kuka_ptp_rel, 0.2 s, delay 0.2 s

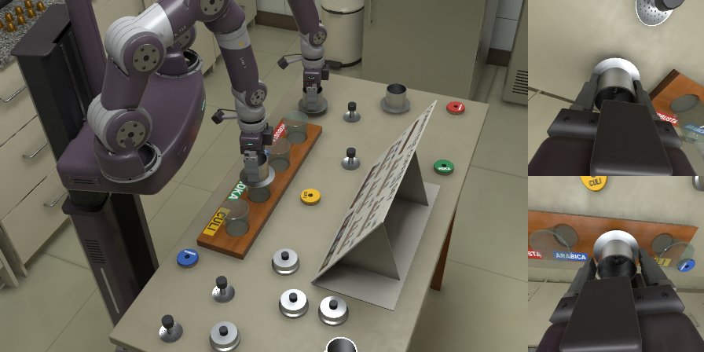R joints -42 25 31 113 -1 11 43, 285 15 122, -1 -1 -100, 0 -100 1, 78. L joints 35 45 33 83 0 19 -35, 383 417 40, -1 -1 -100, 0 -100 1, 60. Torso joints 828. Base. Camera 559 -1111 1137, -17 72 -67, 98 16 -7

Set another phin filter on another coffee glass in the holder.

R: PTP_REL {A1 6.58, A2 -2.74, A3 -1.01, A4 1.60, A5 0.01, A6 2.15, A7 -6.61}
R: GRIP(81.1)
L: PTP_REL {A1 -3.72, A2 -6.96, A3 0.12, A4 5.52, A5 0.03, A6 1.39, A7 3.69}
L: GRIP(47.9)
